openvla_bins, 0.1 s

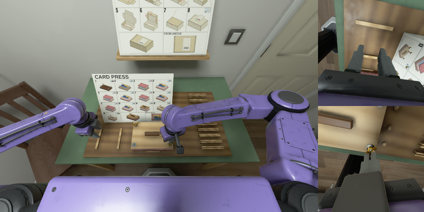R 57 159 575, 1 58 82, 93 -31 21, 3. L -308 130 598, 0 54 84, 0 -84 54, 34. Base. Head 0 57. Camera 704, 0 -54 -84

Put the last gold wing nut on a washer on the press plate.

108 132 130 131 121 118 0 128 128 128 128 128 128 92 128 128 128 128 128
